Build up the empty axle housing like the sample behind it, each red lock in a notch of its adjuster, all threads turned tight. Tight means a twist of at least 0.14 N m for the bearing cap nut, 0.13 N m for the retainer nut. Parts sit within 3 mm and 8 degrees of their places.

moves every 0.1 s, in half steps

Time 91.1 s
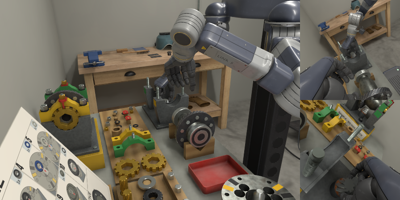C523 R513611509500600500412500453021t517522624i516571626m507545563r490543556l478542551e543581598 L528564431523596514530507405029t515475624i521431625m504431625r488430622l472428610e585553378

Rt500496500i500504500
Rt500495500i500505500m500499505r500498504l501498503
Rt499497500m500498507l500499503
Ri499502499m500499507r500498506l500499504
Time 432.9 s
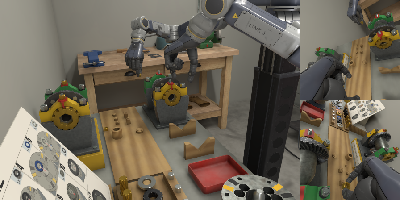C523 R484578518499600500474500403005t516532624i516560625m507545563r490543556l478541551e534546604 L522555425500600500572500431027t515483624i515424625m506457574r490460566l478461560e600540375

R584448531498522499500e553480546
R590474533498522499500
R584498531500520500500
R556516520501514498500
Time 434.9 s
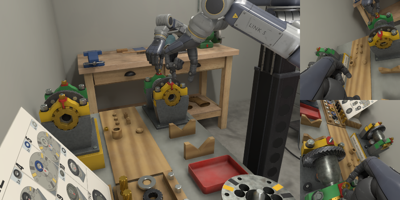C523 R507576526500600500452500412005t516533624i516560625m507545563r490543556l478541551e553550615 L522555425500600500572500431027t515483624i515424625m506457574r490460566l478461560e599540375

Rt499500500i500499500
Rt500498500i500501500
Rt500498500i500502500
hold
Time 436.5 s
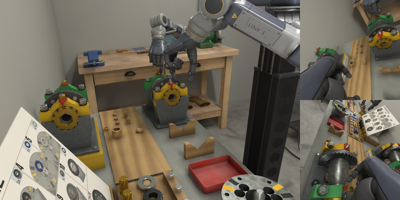C523 R511577527499600500489500401010t515529624i516564625m507544569r490541563l479539557e552551613 L522555425500600500572500431027t515483624i515424625m506457574r490460566l478461560e599540375

R461500525500500500500m499499503r500500502l500500501e493492499
R450502498m500499503l501500502e465486489
R461502475t499500500m500500502e457490483
R501500467i499495499l500500501e472494487
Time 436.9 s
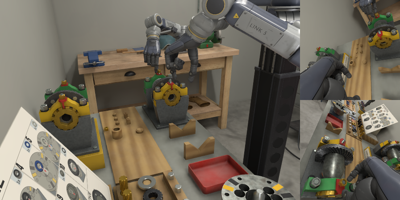C523 R504577526500600500489500401009t516530624i516565625m506543572r490541565l479539558e547550612 L522555425500600500572500431027t515483624i515424625m506457574r490460566l478461560e599540375

R543498479i499499500m500501501r500499501e501500498
R554498503m500500501l500500501e528504513
R541498529t506503500m500500501
R502498535t506505500
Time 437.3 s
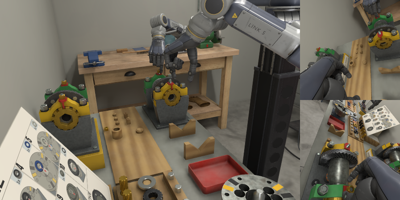C523 R511577526499600500489500401011t513528624i515564625m506543573r490540565l478539559e552550614 L522555425500600500572500431027t515483624i515424625m506457574r490460566l478461560e600540375

R461500522t501501500
R450502498
R461502475i500495499
R501500467
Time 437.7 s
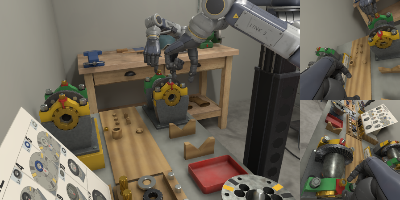C523 R505577527500600500489500401010t515530624i515566626m506543574r490540566l479539559e547550612 L522555424500600500572500431027t515483624i515424625m506457574r490460566l478461560e599540375

R543498479i500499500m500500501e503496503
R554498503
R541498529t506503500
R502498535t505505500
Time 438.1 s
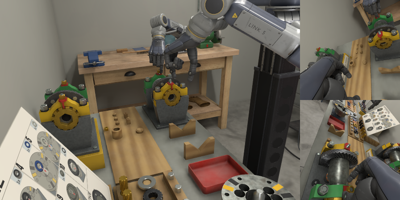C523 R511577527499600500489500401010t514528624i515564626m506543574r490540566l479539559e552551614 L522555425500600500572500431027t515483624i515424625m506457574r490460566l478461560e600540375

R460500524t501501500
R450502498
R461502475
R501500467i500496499e472490490
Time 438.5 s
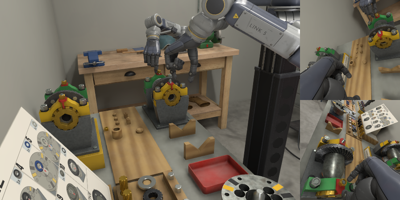C523 R505577527500600500489500401010t516529625i515566626m506543574r490540566l479539559e547550612 L522555424500600500572500431027t515483624i515424625m506457574r490460566l478461560e599540375

R543498479e502494501
R554498503e528504513
R541498529
R502498535t504505499i500501500
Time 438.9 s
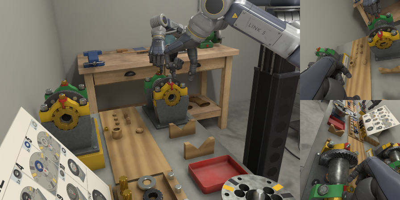C523 R511577527499600500489500401010t514528625i515564625m506543574r490540566l479539559e552550614 L522555425500600500572500431027t515483624i515424625m506457574r490460566l478461560e600540375

R461500522t501501500
R450502498
R461502475i499495499
R501500467e472490490
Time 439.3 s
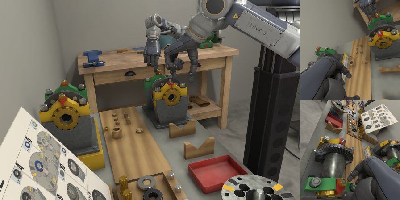C523 R504577526500600500489500401010t515529625i515565625m506543574r490540566l479539559e547550612 L522555425500600500572500431027t515483624i515424625m506457574r490460566l478461560e599540375

R543498479e503496503
R554498503e528504513
R541498529
R502498535t504505499
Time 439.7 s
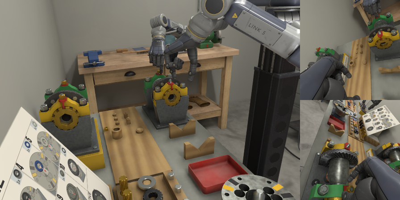C523 R511577527499600500489500401011t515528625i515564625m506543574r490540566l479539559e552550614 L522555425500600500572500431027t515483624i515424625m506457574r490460566l478461560e599541375

R461500522t501502499
R450502498
R461502475t499499500
R501500467
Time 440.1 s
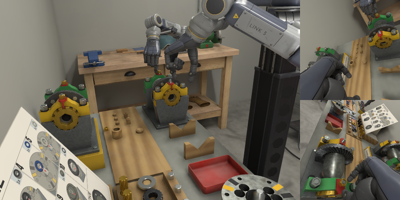C523 R504577526500600500489500401009t516530624i515565625m506543574r490540566l479539559e547550612 L522555425500600500572500431027t515483624i515424625m506457574r490460566l478461560e599540375

R543498479e503496503
R554498503e530500514
R541498529t506503500e543506517
R502498535t504505500e528506510
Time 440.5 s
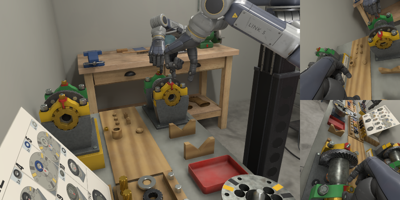C523 R511577527499600500489500401011t514528624i515564625m506543574r490540566l479539559e552550614 L522555425500600500572500431027t515483624i515424625m506457574r490460566l478461560e600540375

R460500524t501502500e491496498
R450502498
R461502475
R503500468
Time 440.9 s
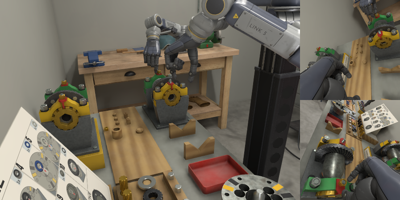C523 R504577526500600500489500401009t515530624i515565625m506543574r490540566l479539559e547549612 L522555425500600500572500431027t515483624i515424625m506457574r490460566l478461560e599540375

R543498479
R554498503
R540498528
R500498534t504504499e527498512
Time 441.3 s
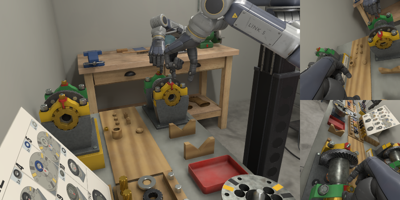C523 R511577526500600500489500401011t514528625i515564625m506543574r490540566l479539559e552551614 L522555425500600500572500431027t515483624i515424625m506457574r490460566l478461560e599540375

R461500522t501501500e493488502
R452502499e466490488
R462502477
R503500468
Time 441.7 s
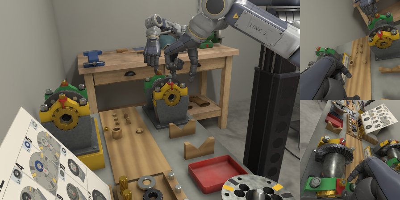C523 R504577526500600500489500401009t516530624i515565625m506543574r490540566l479539559e547549612 L522555425500600500572500431027t515483624i515424625m506457574r490460566l478461560e599540375

R543498479
R553498502
R540498528
R500498534e525500510
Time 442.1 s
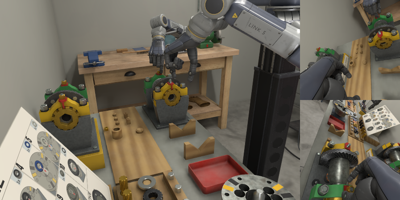C523 R511577527499600500489500401010t515528625i515564625m506543574r490540566l479539559e552551614 L522555425500600500572500431027t515483624i515424625m506457574r490460566l478461560e600540375

R460500524e490490500
R452502499
R462502477
R502500466i500496499
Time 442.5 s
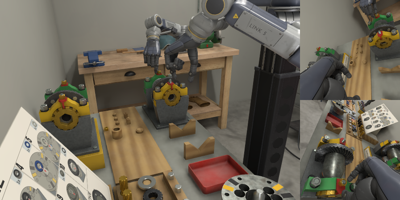C523 R504578526500600500489500401010t515529625i515565625m506543574r490540566l479539559e547549612 L522555425500600500572500431027t515483624i515424625m506457574r490460566l478461560e599541375

R543498479i500499500
R554498498
R537498512
R506498515t504506499e513496506
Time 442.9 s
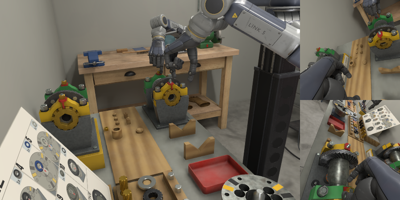C523 R511578525499600500489500401012t514527625i515564625m506543574r490540566l479539559e550551613 L522555425500600500572500431027t515483624i515424625m506457574r490460566l478461560e599541375

R481500510t501502500
R475500505t499500500
Rt499499500
hold
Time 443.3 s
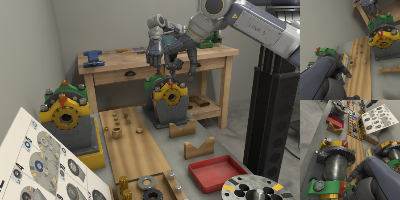C523 R507578526500600500489500401009t515530625i515564625m506543574r490540566l479539559e549550613 L522555425500600500572500431027t515483624i515424625m506457574r490460566l478461560e599540375

hold
hold
hold
hold
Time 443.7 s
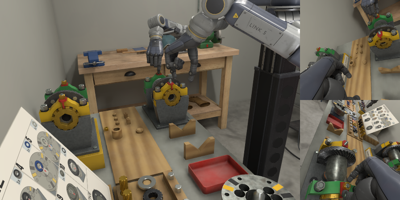C523 R508577527500600500489500401009t515529624i515564625m506543574r490540566l479539559e550550613 L522555425500600500572500431027t515483624i515424625m506457574r490460566l478461560e600540375

R500502500
hold
hold
hold
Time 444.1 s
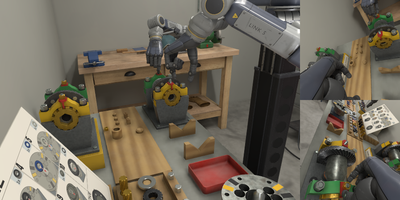C523 R508578526500600500489500401009t515529624i515564625m506543574r490540566l479539559e550550613 L522555425500600500572500431027t515483624i515424625m506457574r490460566l478461560e599540375

R518498510
R526500519
R496500517
R461500509
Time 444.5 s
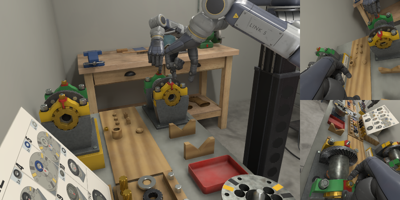C523 R508578528500600500489499401012t515529624i515569626m506543575r490540566l479539559e553551614 L522555425500600500572500431027t515483624i515424625m506457574r490460566l478461560e599540375

R459500487
R483500468i500493499e459486484
R521500471i500498499e485490496
R551500488
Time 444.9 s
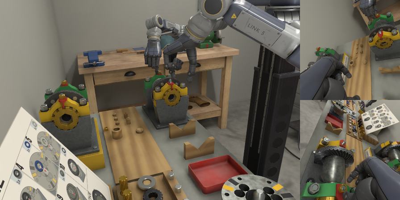C523 R505578524500600500489500401010t512528624i515563625m506543574r490540566l479539559e546549612 L521555425500600500572500431027t515483624i515424625m506457574r490460566l478461560e599540375

R547498516i500501500
R523498535t507506500
R480498530
R451500512t501501500
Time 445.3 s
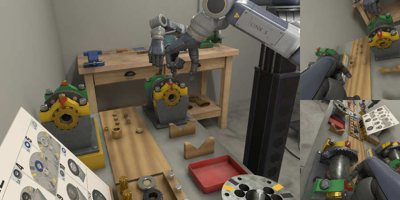C523 R509578528500600499489499401010t516530625i516568626m506543575r490540566l479539559e553551614 L523555425500600500572500431027t515483624i515424625m506457574r490460566l478461560e600540375

R453502487
R480502468t499499500e460488485
R524500471e485492496
R553498489e516500508
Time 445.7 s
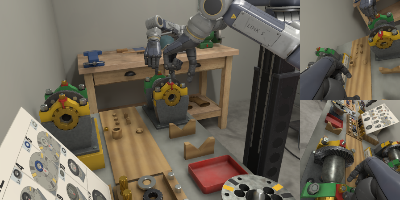C523 R506578524499600500488500401012t510526625i515565625m506543574r490540566l479539560e546549612 L521555425500600500572500431027t515483624i515424625m506457574r490460566l478461560e599540375

R548496517
R524498533t507505499
R480500530
R450500513t501501500
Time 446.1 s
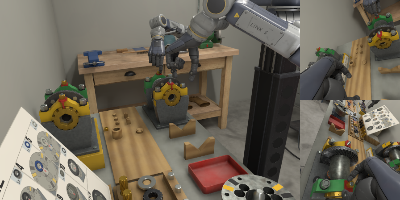C523 R510578529500600499489499401010t516529624i516566626m506543574r490540566l479539560e553550614 L523554425500600500572500431027t515483624i515424625m506457574r490460566l478461560e600540375

R455500486t499500500
R481502466i500494499
R524500471i500498500e487496494
R553498489e516498508
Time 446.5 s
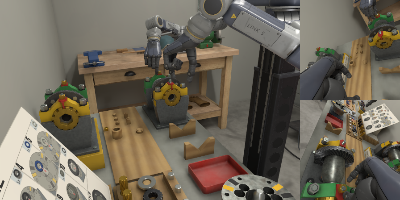C523 R505578524500600500489500401010t512528624i515564625m506543574r490540566l479539560e546549612 L521555425500600500572500431027t515483624i515424625m506457574r490460566l478461560e599540375

R548496517
R526498535t508505500
R482500532t503503500
R450500513
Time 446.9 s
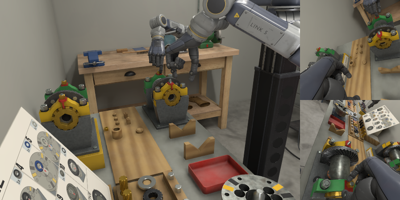C523 R509578529500600499489499401011t516530624i516568626m506543574r490540566l479539560e553550614 L523555425500600500572500431027t515483624i515424625m506457574r490460566l478461560e600540375

R452500486t499500500
R478502467e459488484
R524500471e485492496
R554498488e515502507
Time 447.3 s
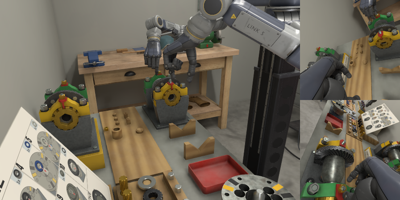C523 R505578524500600500489500401010t512528624i515564626m506543574r490540566l479539560e546549612 L521555425500600500572500431027t515483624i515424625m506457574r490460566l478461560e599540375

R549496507
R524496515t508505500
R491500514
R475502508501492498500t501501500
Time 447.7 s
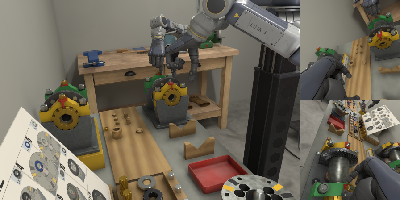C523 R510578526499600500489500401010t516529625i515564626m506543574r490540566l479539560e551550614 L523555425500600500572500431027t515483624i515424625m506457574r490460566l478461560e599540375

R480500502501458498500t499500500
R494498501500426500500e442488473
R502498501499444502500
hold
